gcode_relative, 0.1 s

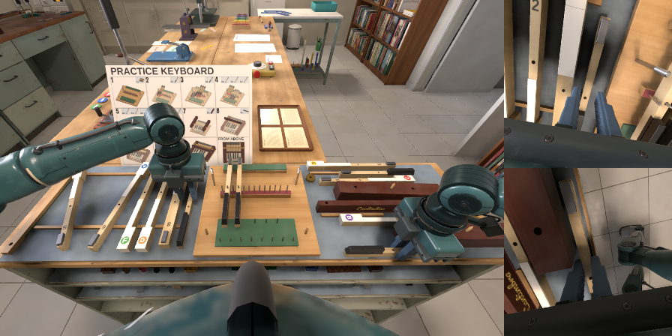R 319 -325 28, 0 -1 -100, -100 -1 0, 12. L 448 163 59, 0 1 -100, 1 -100 -1, 21. Base. Head 0 45. Camera 111 0 488, 71 0 -70, 0 -100 0

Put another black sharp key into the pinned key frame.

T1 G91 G1 X0.0 Y0.0 Z2.0 A0.0 B0.0 C0.0 S0.0
